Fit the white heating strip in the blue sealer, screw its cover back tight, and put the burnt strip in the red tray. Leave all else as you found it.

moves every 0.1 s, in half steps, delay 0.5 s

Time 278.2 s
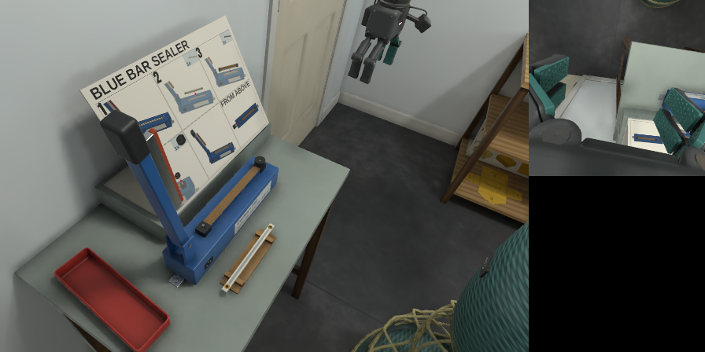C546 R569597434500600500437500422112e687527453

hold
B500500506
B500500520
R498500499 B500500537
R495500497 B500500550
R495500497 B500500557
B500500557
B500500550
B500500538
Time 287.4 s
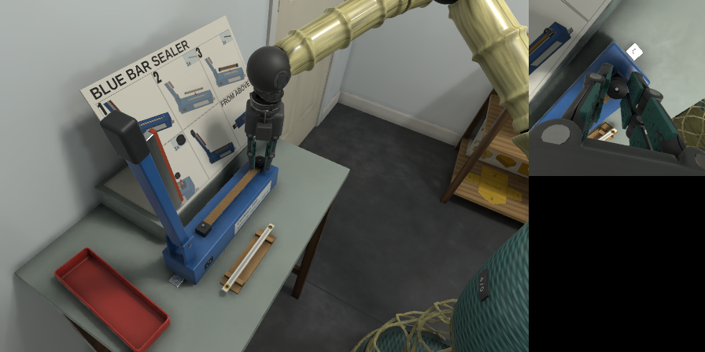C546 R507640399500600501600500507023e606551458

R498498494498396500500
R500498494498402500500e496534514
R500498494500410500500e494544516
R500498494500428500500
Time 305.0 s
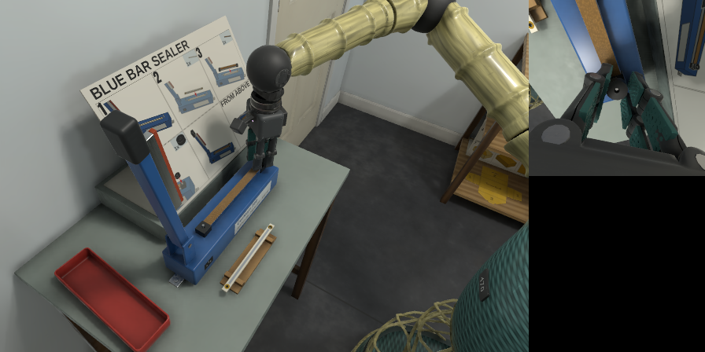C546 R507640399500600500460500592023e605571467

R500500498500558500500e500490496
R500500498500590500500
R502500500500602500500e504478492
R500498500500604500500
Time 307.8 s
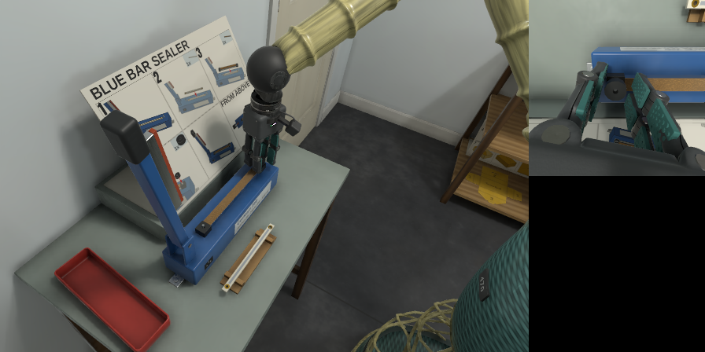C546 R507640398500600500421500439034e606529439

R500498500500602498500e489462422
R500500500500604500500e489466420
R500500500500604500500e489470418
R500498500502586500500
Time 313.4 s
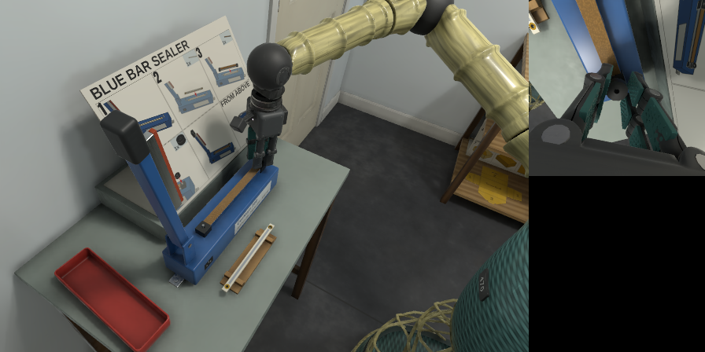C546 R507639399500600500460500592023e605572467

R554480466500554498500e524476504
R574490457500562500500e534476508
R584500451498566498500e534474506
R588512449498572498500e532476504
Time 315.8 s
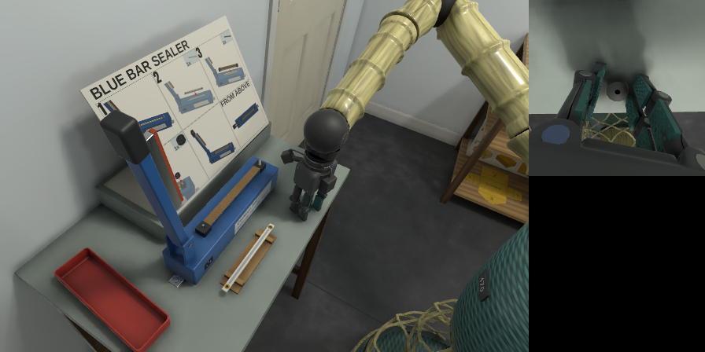C546 R537661380500600500575500566040e610567468

R494410500500552500500e524452488
R482408500500560500500e518448480
R460420502500562498500e500450472
R432444503500564498500e474460464
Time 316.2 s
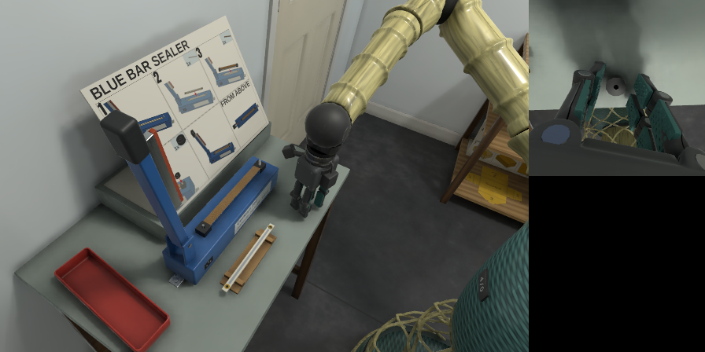C546 R537656381500600500578500563040e611566468

R410470505500564500500e456470460
R402490505500558500500e444480458
R404498505500552500500e440488458
R406502505502546500500e442494458
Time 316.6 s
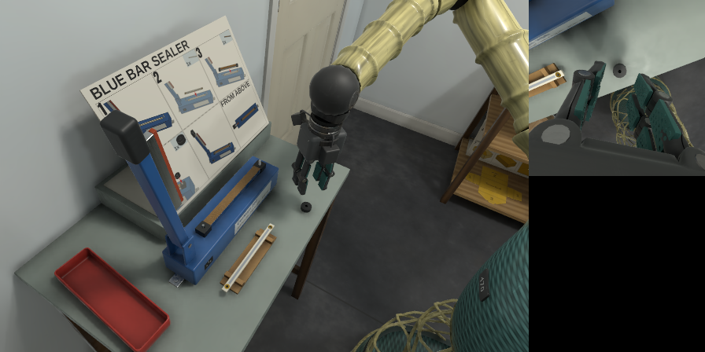C546 R534636381499600500596501528040e616556466

R418506503502542502500e450498462
R440510504500538502500
R464510502500528502500
R484506500
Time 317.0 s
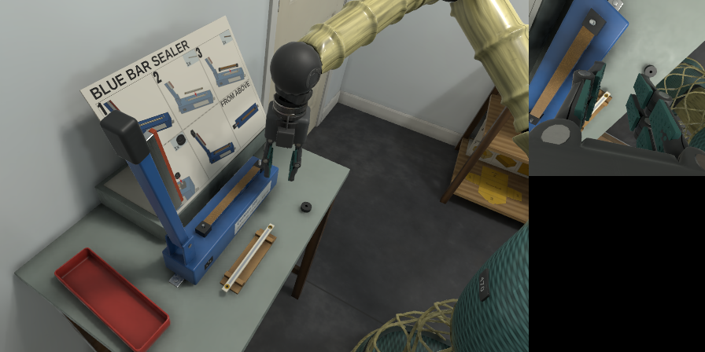C546 R515630382501600499598499481040e608549457

hold
hold
hold
hold
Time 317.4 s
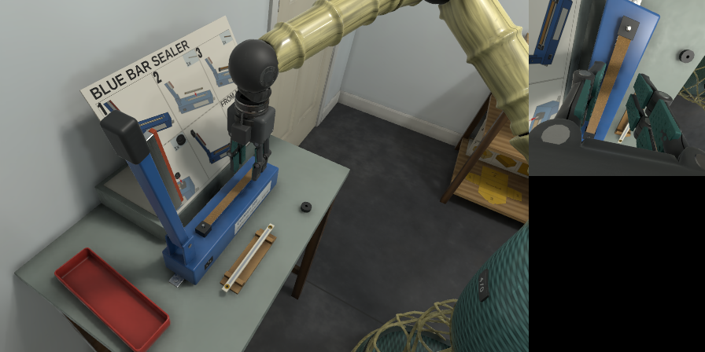C546 R499631383501600500588499452040e597548449

R500522500500502500500
R500542500
R500546500e488518506
R500536500e490518506
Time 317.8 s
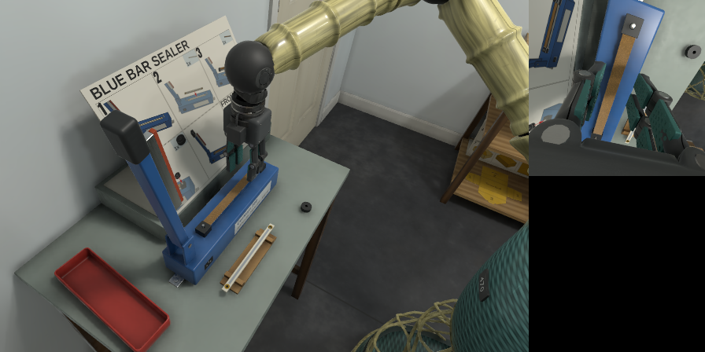C546 R498631383500600500586500450040e596548448

R500532500e492514504
R500528500e492512502
R500516498
hold
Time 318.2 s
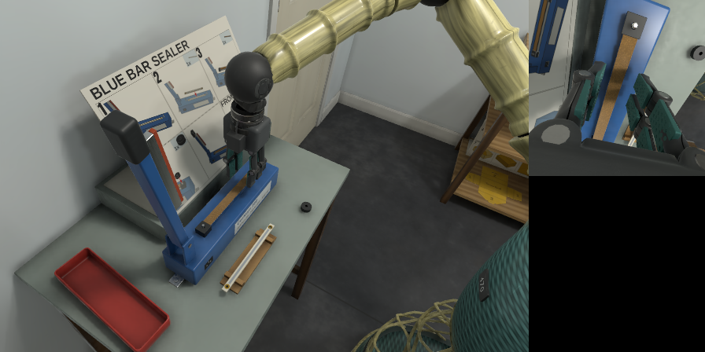C546 R498638383500600500586500449040e595549448

R500500500
R500500500
R500500500500500500460
hold
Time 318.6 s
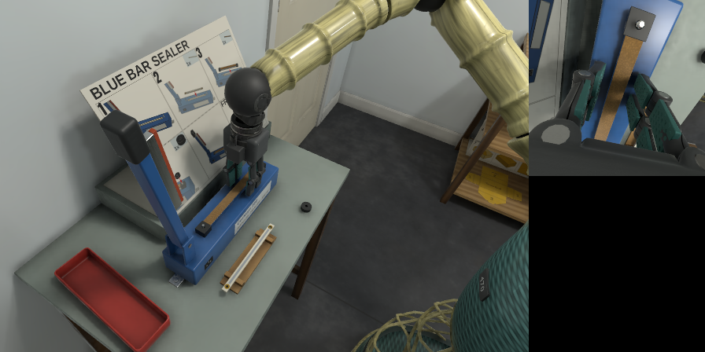C546 R498644384500600500586500449040e593552449

hold
hold
hold
hold
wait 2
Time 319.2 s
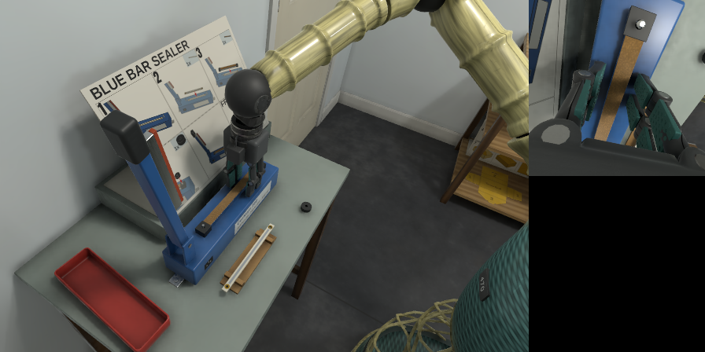C546 R498645384500600500586500449040e592552449

R500498498
R500486498
R500474500
R500468500
R500466500
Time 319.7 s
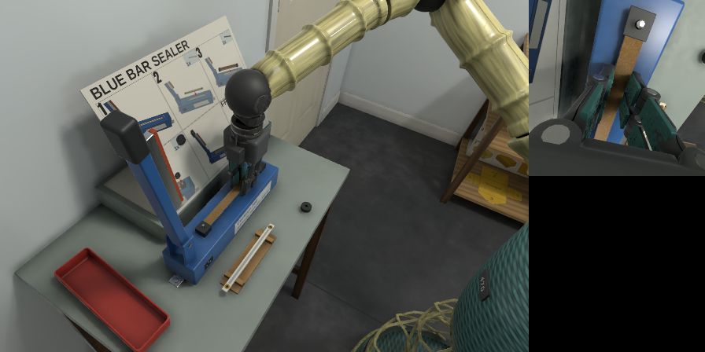C546 R498645384500600500586500449018e592552449

R500468500e508492500
R500474498e506496500
R500484498
hold
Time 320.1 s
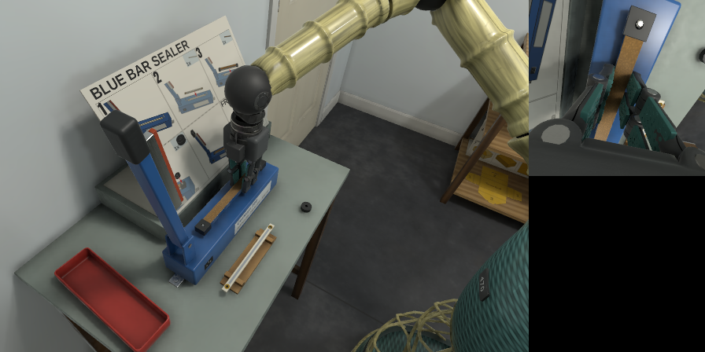C546 R498642383500600500586500449018e593551448

hold
hold
R524498512
R550498526
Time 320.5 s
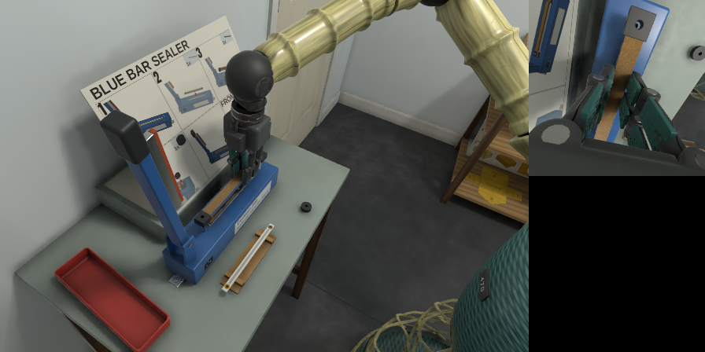C546 R498635384500600500586500449018e595549448

R572494541e568500548
R586496547e580504555
R592498549e590504555
R596498551e592506551
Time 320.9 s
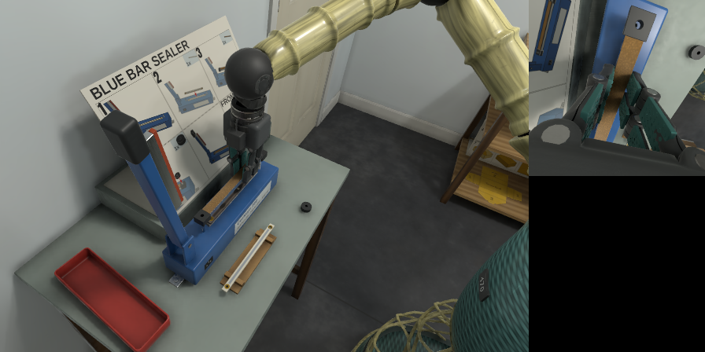C546 R498635384500600500586500449018e595549448

R594498551e594512549
R590506551e592520547
R570536539e564528537
R546566524e530532526
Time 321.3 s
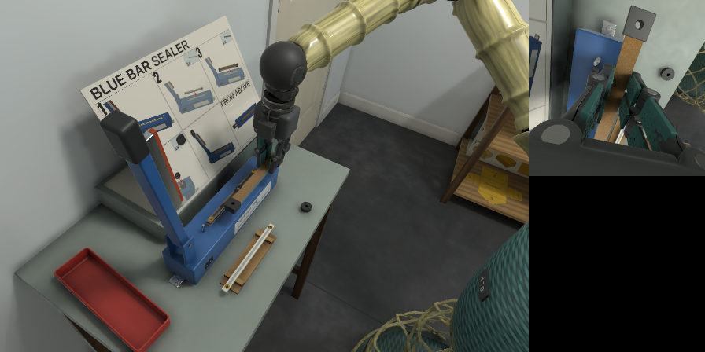C546 R515634393499600500586501449018e609548457

R520584512e498532516
R506584502e482530510
R502568498e480526506
R500546498e486518504
